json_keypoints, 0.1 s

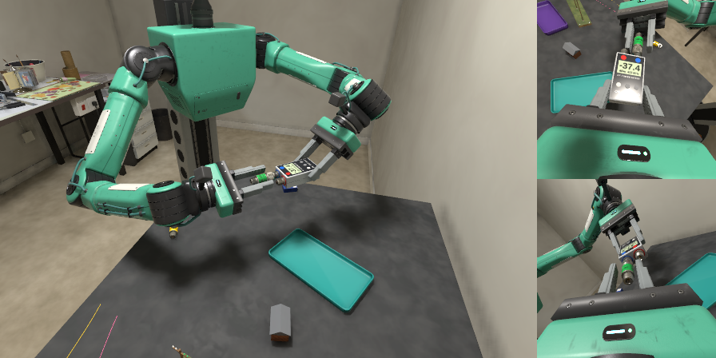R 634 -225 186, 26 97 1, 90 -24 -36, 34. L 675 -128 191, -19 -72 -67, -97 25 0, 55. Camera 1036 -575 538, -62 56 -56, 66 75 1
{"right": {"points": [603.3, -340.5, 184.2, 610.0, -218.2, 195.3, 658.6, -231.0, 175.9]}, "left": {"points": [697.6, -41.9, 271.1, 638.7, -118.7, 191.0, 711.0, -137.6, 190.8]}}

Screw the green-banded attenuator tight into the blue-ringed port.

{"right": {"points": [606.5, -340.8, 183.9, 610.9, -217.9, 181.2, 662.6, -231.4, 188.6]}, "left": {"points": [698.0, -41.1, 271.1, 643.8, -119.6, 191.5, 706.4, -135.9, 191.3]}}
